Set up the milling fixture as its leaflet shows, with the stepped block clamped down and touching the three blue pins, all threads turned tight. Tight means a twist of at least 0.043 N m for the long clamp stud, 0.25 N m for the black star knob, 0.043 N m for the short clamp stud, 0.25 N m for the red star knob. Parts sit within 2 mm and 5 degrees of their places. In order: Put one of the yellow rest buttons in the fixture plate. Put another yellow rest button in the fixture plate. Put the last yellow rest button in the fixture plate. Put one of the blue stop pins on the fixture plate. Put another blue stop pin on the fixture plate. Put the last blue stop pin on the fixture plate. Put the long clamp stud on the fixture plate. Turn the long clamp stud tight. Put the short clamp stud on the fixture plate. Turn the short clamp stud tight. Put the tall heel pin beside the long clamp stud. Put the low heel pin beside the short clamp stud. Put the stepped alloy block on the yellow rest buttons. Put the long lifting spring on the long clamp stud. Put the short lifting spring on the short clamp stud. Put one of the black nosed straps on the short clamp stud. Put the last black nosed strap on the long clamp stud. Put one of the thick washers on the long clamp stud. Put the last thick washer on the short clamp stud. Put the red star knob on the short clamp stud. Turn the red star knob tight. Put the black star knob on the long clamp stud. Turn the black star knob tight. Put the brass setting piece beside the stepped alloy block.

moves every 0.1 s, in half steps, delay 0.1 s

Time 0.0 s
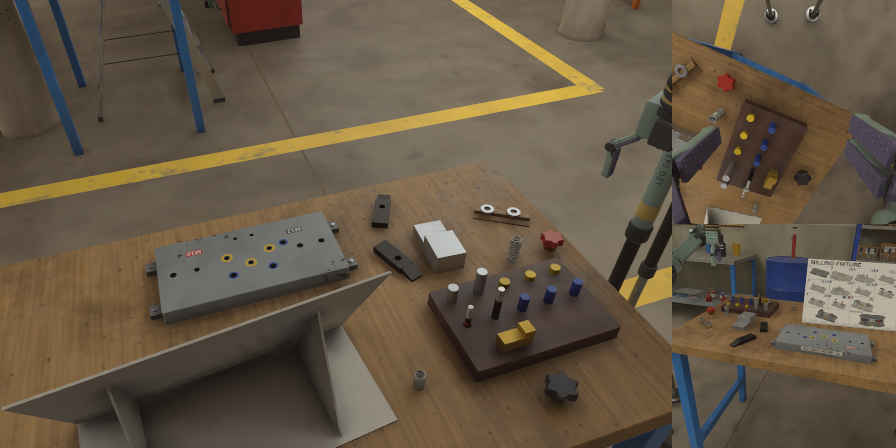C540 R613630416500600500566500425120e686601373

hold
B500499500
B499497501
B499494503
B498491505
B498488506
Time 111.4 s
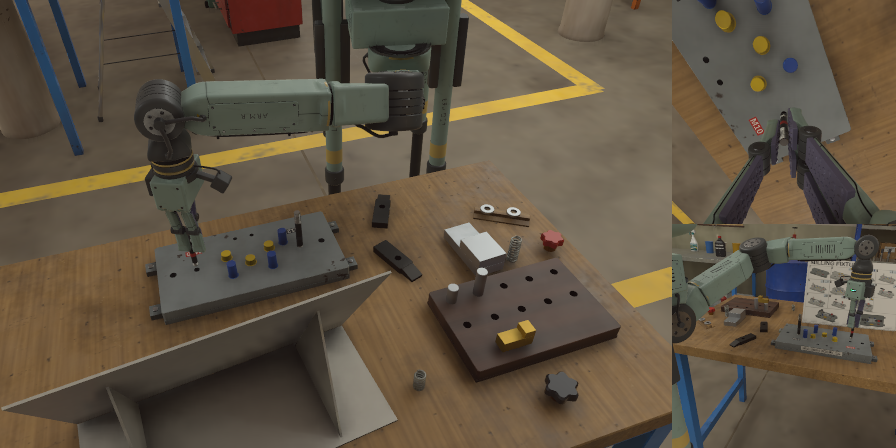C540 R433658426500600500487500401008e519608452

R500512500
R500506500
hold
hold
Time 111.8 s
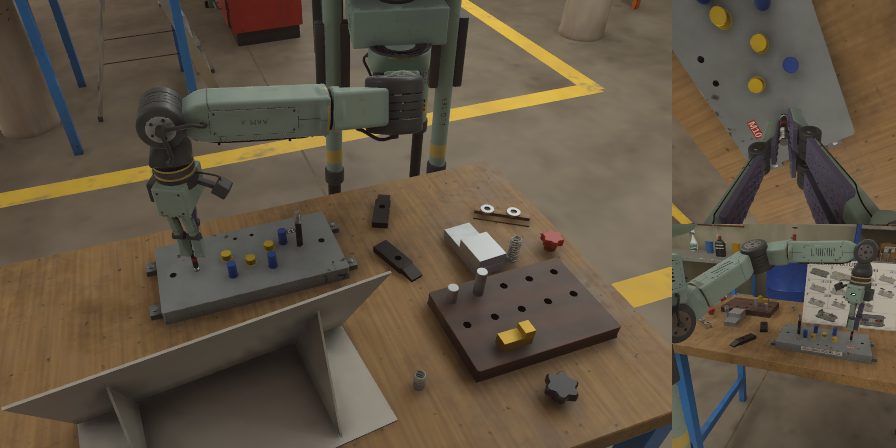C540 R433660426500600500487500401008e520609452

R500502496500532500500
R500502496500570500500
R498502495500600500500
R497502493500612500500
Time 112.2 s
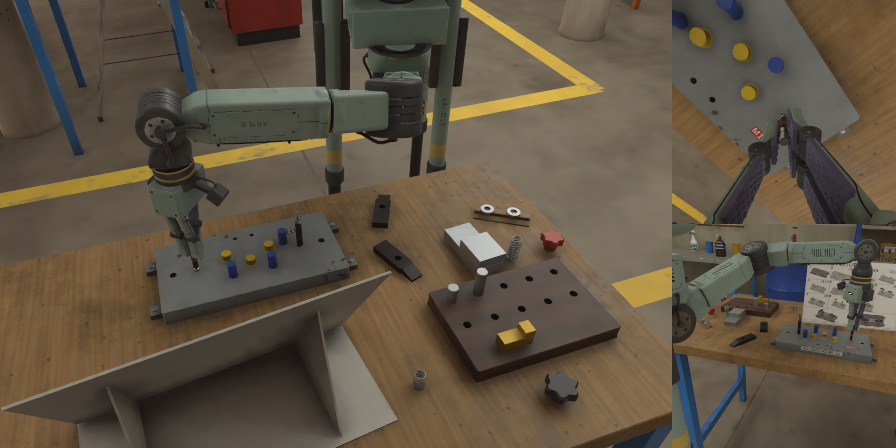C540 R433660425500600500457500410008e519611451

R495502494500618500500
R494502496500620500500
R494502496500624500500
R493502499500622500500
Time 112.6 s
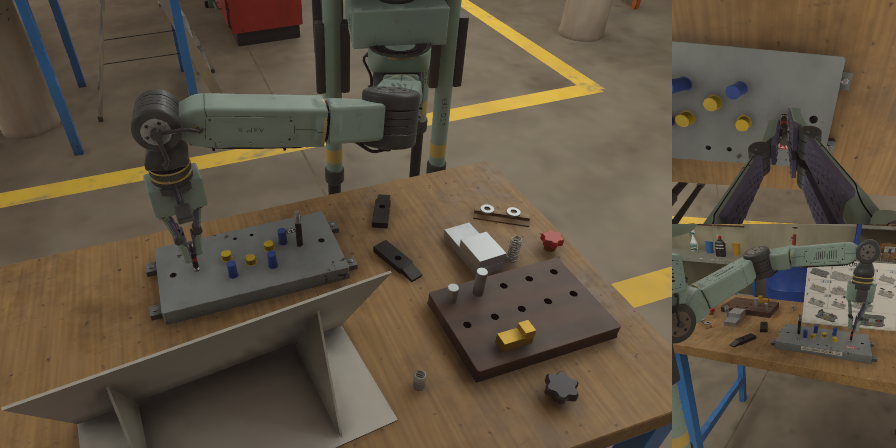C540 R432660425500600500404500472008e518614450

R494502501500622500500
R494502501501620502500
R495502502501620502500
R495502504500622500500
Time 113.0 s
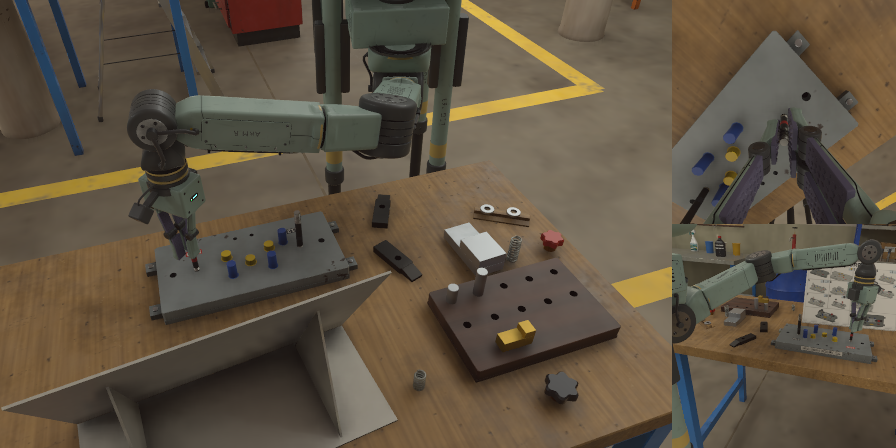C540 R431660425500600500417500555008e516618449

R497502503500622500500
R498502505500622500500
R500502504500622500500
R501502506500620500500e504498500
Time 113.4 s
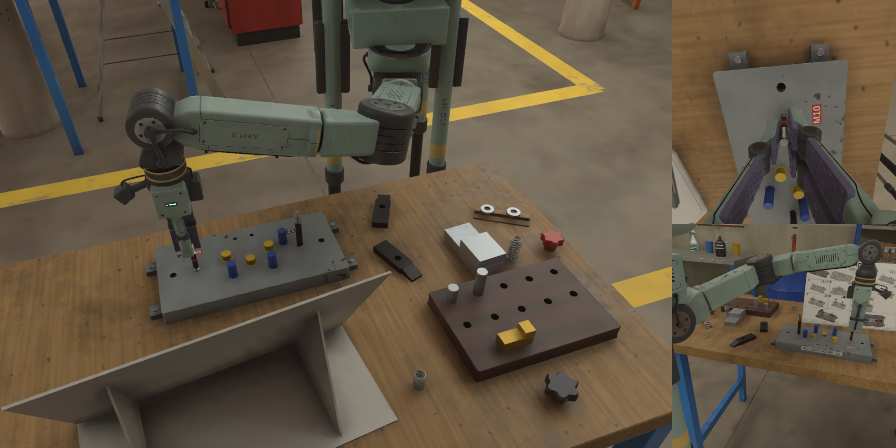C540 R430660426500600500488500599008e515620449

R502502505500620500500
R504502505500622500500
R506502504502622499500
R505502502502624499500e506502499
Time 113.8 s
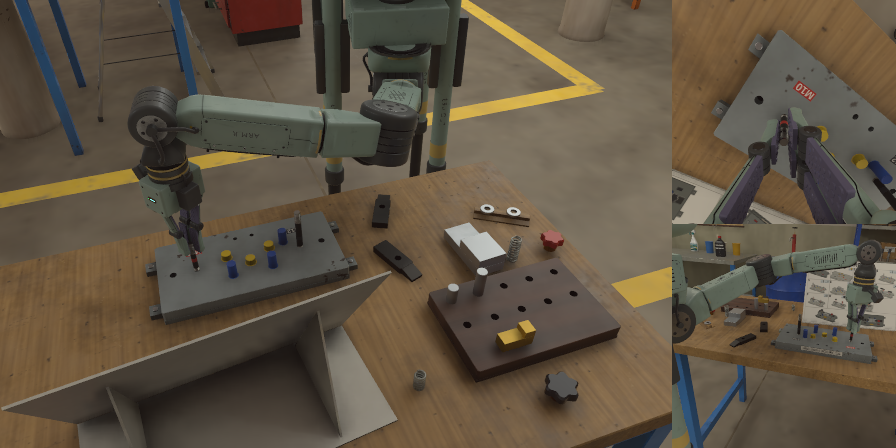C540 R431660427500600500567500574008e516621448

R507502501500624500500e512490501
R506502499500620500500
R506502499500622500500
R507502497500620500500
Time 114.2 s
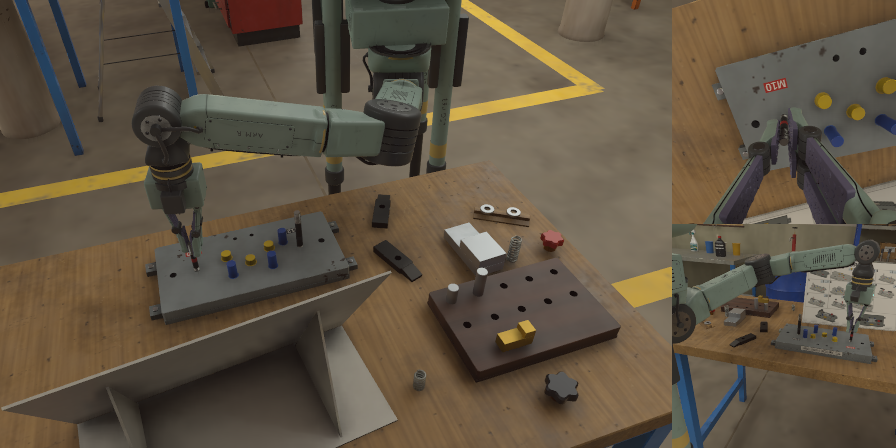C540 R432660428500600500600500497008e517620448

R506502495500622500500
R506502495500616500500
R504502494498600501500
R502502495498576501500
